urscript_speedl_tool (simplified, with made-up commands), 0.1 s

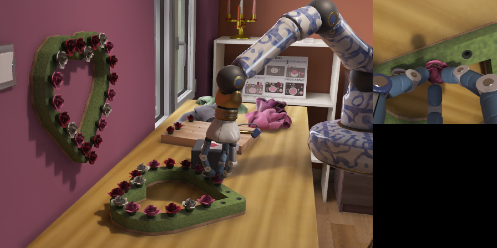R 91 452 1156, -10 99 -2, -35 -5 -94, 15, tips 0 -16 146, 14 8 145, -12 7 145. Base. Camera 529, 0 27 96, 100 -1 0

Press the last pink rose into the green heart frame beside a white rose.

speedl(in_tool([-0.010, -0.008, -0.009, 0.00, 0.00, 0.00]), a=5)
rq_move(254)
set_thumb([0.000, -0.005, -0.010])
set_index([0.000, 0.000, 0.000])
set_middle([0.000, 0.000, 0.000])
set_base([0.000, 0.000, 0.00])
